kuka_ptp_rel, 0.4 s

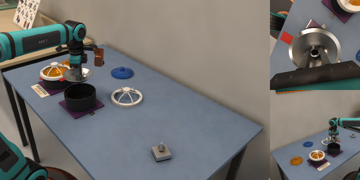R joints -7 -21 118 0 83 59, 439 49 166, -1 0 -100, 78 63 -1, 31. Base. Camera -217 -807 757, 67 52 -53, 63 -78 2

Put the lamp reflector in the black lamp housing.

PTP_REL {A1 0.16, A2 -0.03, A3 1.06, A4 0.00, A5 -1.03, A6 -0.16}
GRIP(0.0)
